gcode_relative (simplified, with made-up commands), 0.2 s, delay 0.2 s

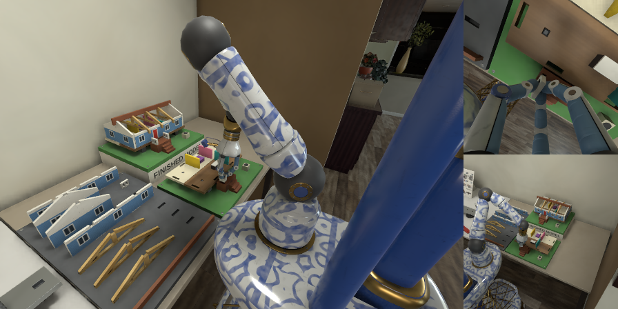R 341 -159 76, 4 19 -98, 2 -98 -19, 1, tips 0 -12 146, 4 4 145, -6 4 144. Base. Camera 27 415 558, 38 -77 -51, -88 -48 7

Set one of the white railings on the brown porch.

G91 G1 X-0.3 Y0.5 Z-4.0 A-3.9 B-1.5 C0.3 S26.7
